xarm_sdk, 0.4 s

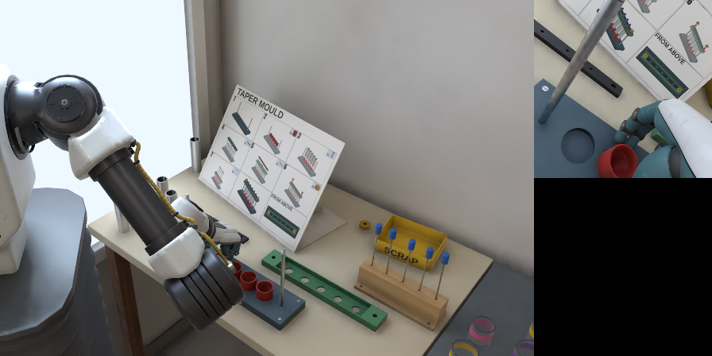R 203 -407 821, 0 0 -100, 66 -76 0, 47, tips 15 16 124, 23 78 126, 6 78 126, -10 41 59, -22 40 54. Base. Camera -787 -350 1729, 81 -14 -56, -16 -99 1
arm.set_servo_cartesian([203.0, -406.7, 820.7, -179.9, 0.0, 40.9])
arm.set_gripper_position(413)
arm.move_thumb(14.9, 16.0, 124.1)
arm.move_index(23.2, 77.6, 125.6)
arm.move_middle(6.2, 77.8, 125.6)
arm.move_ring(-9.9, 41.2, 59.2)
arm.move_little(-21.8, 39.9, 53.8)
base.move(0.0, 0.0, 0.0)

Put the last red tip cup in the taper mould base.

arm.set_servo_cartesian([199.9, -398.3, 847.5, -180.6, 0.1, 42.9])
arm.set_gripper_position(462)
arm.move_thumb(15.1, 11.9, 125.0)
arm.move_index(24.1, 81.7, 125.6)
arm.move_middle(6.2, 81.8, 125.6)
arm.move_ring(-9.9, 40.3, 64.5)
arm.move_little(-21.0, 39.7, 57.5)
